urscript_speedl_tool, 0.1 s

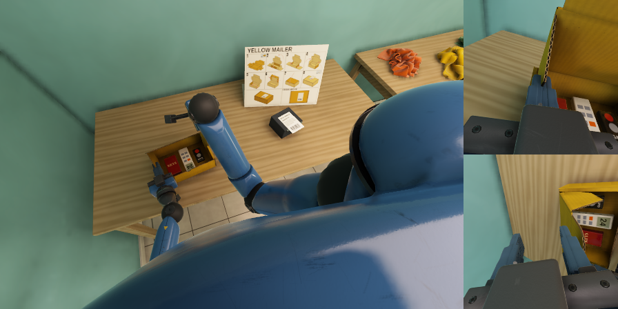R -130 539 444, -27 80 53, 39 60 -70, 54. L -312 715 329, -46 13 88, 88 -2 47, 2. Base. Camera 831, 0 88 48, 100 0 0

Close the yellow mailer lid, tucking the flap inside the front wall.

speedl(in_tool([-0.225, 0.028, 0.002, -0.03, 0.02, -0.01]), a=5) # right
rq_move(108) # right
speedl(in_tool([0.000, 0.000, 0.000, 0.00, 0.00, 0.00]), a=5) # left
rq_move(255) # left
set_base([0.000, 0.000, 0.00])
